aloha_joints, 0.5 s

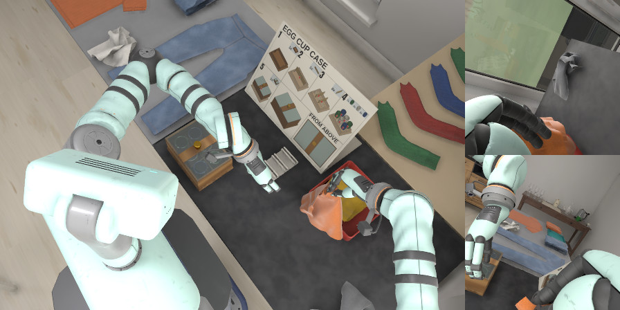R joints 76 60 -65 93 151 -68 -16, 461 -91 358, -27 27 -92, 24 95 21, 0, tips 9 34 105, 17 40 105, 3 43 107. L joints 61 54 -60 130 80 -67 12, 377 43 269, 33 0 -94, -2 100 -1, 38, tips 13 -14 104, 18 -65 105, 4 -65 105. Torso joints 320. Base. Camera 87 -229 1228, 24 36 -90, 82 -57 0
[1.066, 0.940, -1.042, 2.267, 1.399, -1.164, 0.207, 0.47, 0.013, -0.014, 0.104, 0.018, -0.065, 0.105, 0.004, -0.065, 0.105, 1.330, 1.049, -1.129, 1.619, 2.640, -1.192, -0.283, 0.00, 0.009, 0.034, 0.105, 0.017, 0.040, 0.105, 0.003, 0.043, 0.107, 0.320, 0.000, 0.000, 0.000]

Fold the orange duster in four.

[1.024, 0.883, -1.064, 2.330, 1.185, -1.225, 0.303, 0.47, 0.013, -0.014, 0.105, 0.018, -0.065, 0.105, 0.004, -0.065, 0.105, 1.248, 1.055, -1.073, 1.635, 2.614, -1.103, -0.158, 0.00, 0.015, 0.057, 0.097, 0.016, 0.027, 0.099, 0.004, 0.034, 0.102, 0.322, 0.000, 0.000, 0.000]
